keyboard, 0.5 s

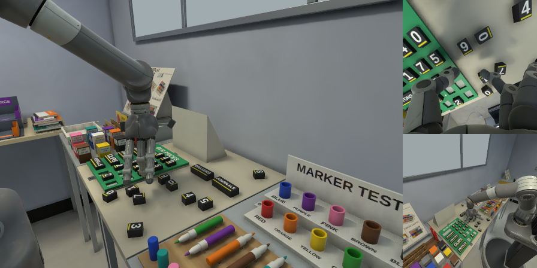R -187 338 699, 1 100 -7, 6 -8 -100, 46, tips 0 -36 176, 30 124 158, 0 34 178, -30 124 157. Base. Camera 1253, -1 32 95, 100 3 0

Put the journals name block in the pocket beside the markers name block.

> d126 s21 e30 x1 index 0 1 -2
